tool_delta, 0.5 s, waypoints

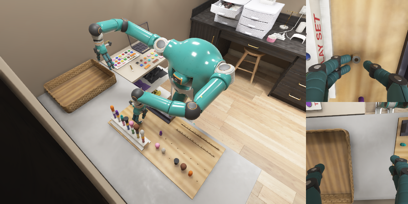R -348 689 942, 0 100 0, 74 0 -67, 126, tips 0 -75 146, 12 74 147, -12 74 147. L -100 898 612, 0 100 0, 67 0 74, 24, tips 0 21 145, 12 -20 146, -12 -20 147. Base. Camera 955, -2 76 64, 100 2 0

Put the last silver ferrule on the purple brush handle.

R500500500i500500500m500500500 L500501527499499500494t500496500i500504500m500505500
